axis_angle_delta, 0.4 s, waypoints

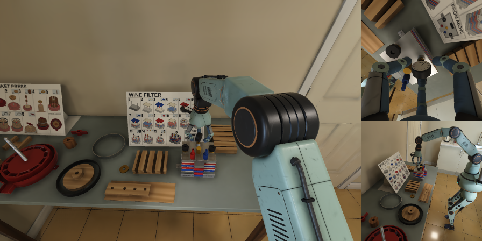R 600 144 1025, 0 -1 -100, 43 -90 1, 50, tips 0 -33 146, 29 17 146, -29 16 146. Base. Head 1 40. Camera 55 212 1567, 77 2 -64, 3 -100 0

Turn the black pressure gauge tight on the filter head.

position: 0.0 0.0 0.0; rotation: 0.00 0.01 1.00 54.2; index: 0.0 0.0 0.0; middle: 0.0 0.0 0.0
base: 0.0 0.0 0.0
head: -0.1 0.0
